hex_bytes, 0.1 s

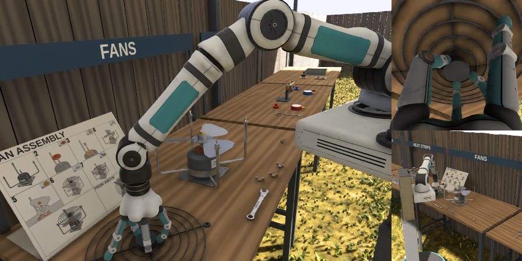R -160 505 558, 1 100 0, 79 -1 -61, 50, tips 0 -33 146, 100 -33 140, 20 27 146, -19 27 146, -97 -32 142. Base. Camera 526, -2 35 94, 100 6 0

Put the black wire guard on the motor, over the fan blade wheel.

7FD8027C9800800800C60800800800800800800800800800800800800800800800800800800
